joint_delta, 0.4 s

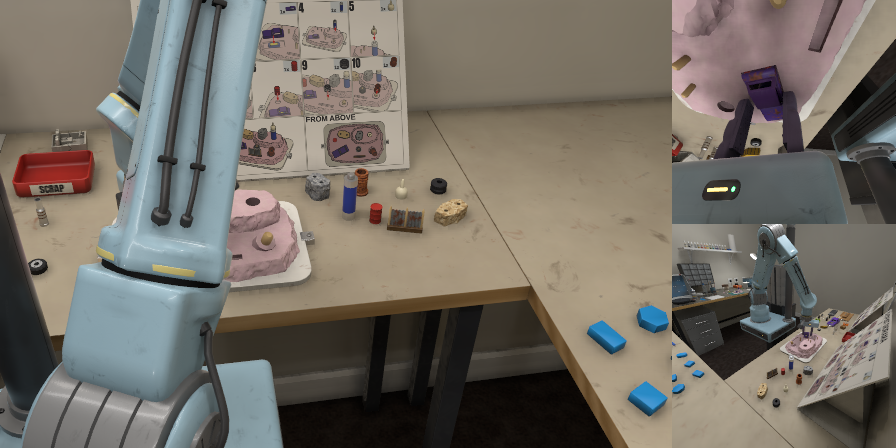R joints -62 37 35 127 -53 34 -81, 63 399 43, 0 -1 -100, 41 -91 0, 36. Torso joints 506. Camera 134 -321 631, 17 77 -61, 98 -18 4

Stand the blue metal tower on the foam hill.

R528473531498530533472500
